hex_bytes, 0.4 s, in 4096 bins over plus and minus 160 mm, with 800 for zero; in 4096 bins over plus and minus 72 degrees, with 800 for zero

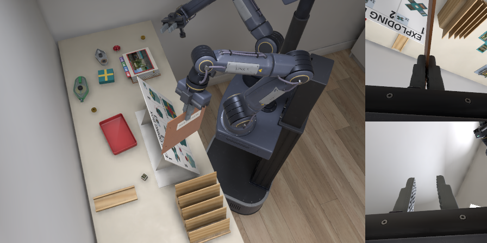R -72 1099 1178, -36 -30 -88, 90 -34 -26, 30. L 17 955 612, -22 93 -29, 72 -5 -69, 2. Base. Camera 1394, 0 85 52, 100 0 0

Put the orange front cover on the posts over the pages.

722B28A0070282B684B91ABD3A675A897999673FFF800800800
